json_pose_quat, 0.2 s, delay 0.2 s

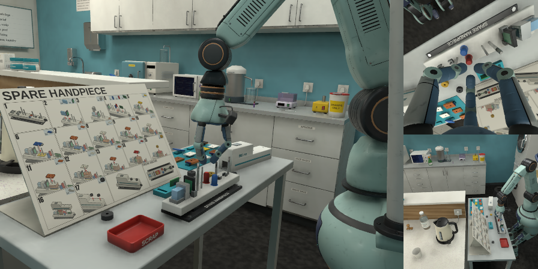R 331 150 97, 1 5 -100, 83 55 4, 15, tips 0 -16 145, 12 8 146, -14 8 146. Base. Camera -75 800 327, 53 -82 -22, -83 -55 4
{"arm": {"position": [0.331, 0.150, 0.097], "rotation": [0.009, -0.472, -0.881, -0.026], "gripper": 0.015, "thumb": [0.000, -0.016, 0.145], "index": [0.012, 0.008, 0.146], "middle": [-0.014, 0.008, 0.146]}, "base": [0.000, 0.000, 0.000]}

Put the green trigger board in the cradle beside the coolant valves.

{"arm": {"position": [0.386, 0.159, 0.072], "rotation": [0.005, -0.624, -0.781, -0.012], "gripper": 0.000, "thumb": [0.000, -0.003, 0.139], "index": [-0.005, -0.003, 0.135], "middle": [0.003, -0.002, 0.136]}}
